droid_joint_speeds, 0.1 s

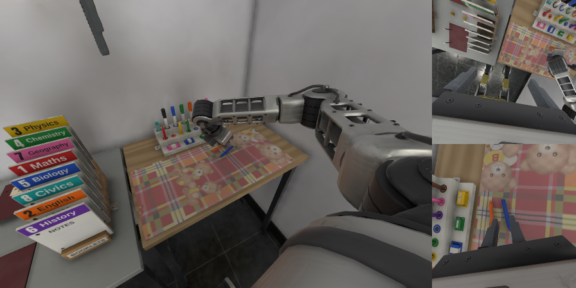R joints 76 52 -89 99 -126 97 -55, 482 -350 58, 15 -47 -87, -97 -22 -5, 24. L joints 131 1 -96 55 -53 109 -122, 433 -11 420, 0 0 -100, 0 -100 0, 110. Torso joints 338. Base. Head -36 40. Camera 109 -49 460, 62 -45 -64, -58 -81 0

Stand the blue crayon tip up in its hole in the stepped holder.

[-0.05, 0.01, -0.03, -0.02, -0.01, -0.06, -0.07, 0.78, 0.00, 0.00, 0.00, 0.01, 0.00, 0.00, 0.01, 0.00, 0.000, 0.000, 0.000, 0.00, 0.00, 0.00]
